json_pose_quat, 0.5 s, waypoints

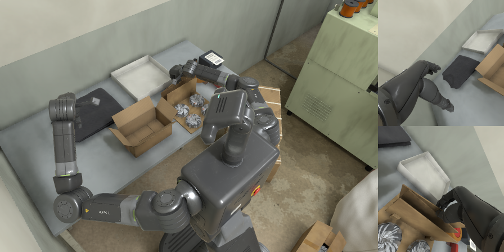R 668 -373 952, 12 -20 -97, 99 6 11, 0, tips 15 40 124, 24 53 126, 7 53 125, -10 40 60, -21 39 54. L 573 230 1207, 18 -9 -98, -92 34 -20, 96, tips 15 12 123, 21 -106 124, 4 -106 125, -13 -107 122, -28 -104 102. Base. Camera -232 426 2049, 44 -45 -78, -68 -74 5
{"right": {"position": [0.668, -0.373, 0.952], "rotation": [0.114, 0.683, 0.720, -0.032], "gripper": 0.000, "thumb": [0.015, 0.040, 0.124], "index": [0.024, 0.053, 0.126], "middle": [0.007, 0.053, 0.125], "ring": [-0.010, 0.040, 0.060], "little": [-0.021, 0.039, 0.054]}, "left": {"position": [0.573, 0.230, 1.207], "rotation": [0.049, -0.569, 0.816, -0.089], "gripper": 0.096, "thumb": [0.015, 0.012, 0.123], "index": [0.021, -0.106, 0.124], "middle": [0.004, -0.106, 0.125], "ring": [-0.013, -0.107, 0.122], "little": [-0.028, -0.104, 0.102]}, "base": [0.000, 0.000, 0.000]}

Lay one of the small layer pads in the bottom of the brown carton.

{"right": {"position": [0.668, -0.373, 1.042], "rotation": [0.062, 0.696, 0.715, -0.017], "thumb": [0.017, 0.052, 0.119], "index": [0.022, 0.049, 0.123], "middle": [0.006, 0.048, 0.122], "ring": [-0.010, 0.041, 0.057], "little": [-0.021, 0.040, 0.052]}, "left": {"position": [0.573, 0.231, 1.207], "rotation": [0.047, -0.569, 0.816, -0.086]}}
